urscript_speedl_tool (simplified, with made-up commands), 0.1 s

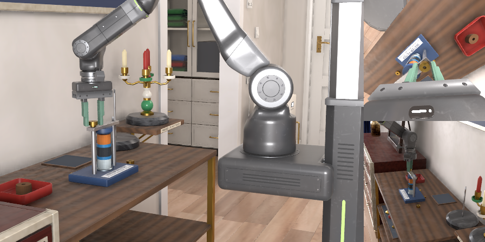R -264 289 1589, 0 100 0, -87 0 -49, 34. Base. Camera 476, 0 18 98, 100 0 0

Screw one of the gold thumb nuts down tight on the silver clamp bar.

speedl(in_tool([0.000, 0.000, 0.000, 0.03, 0.01, -0.61]), a=5)
rq_move(176)
set_base([0.000, 0.000, 0.00])
